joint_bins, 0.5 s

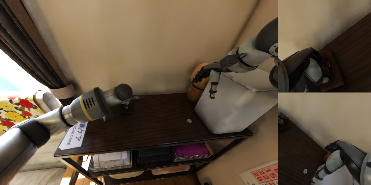R joints 80 69 -25 135 -108 100 -129, 532 -271 221, 0 0 -100, 100 0 0, 81, tips 13 -10 103, 18 89 104, 3 90 105, -11 90 102, -24 88 86. L joints 86 24 -71 102 29 -94 77, 671 29 12, 0 0 -100, -98 -17 0, 10, tips 14 -23 91, 15 -54 92, 6 -37 54, -9 -35 48, -18 -35 44. Torso joints 170. Camera 275 -9 417, 78 -8 -62, -10 -99 0

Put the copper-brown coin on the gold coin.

128 128 128 128 128 128 128 255 128 128 128 128 128 128 128 128 128 128 128 128 128 128 128 128 128 128 128 128 128 128 37 127 132 130 127 123 129 128 128 128 128 128 128 128 128 128 128
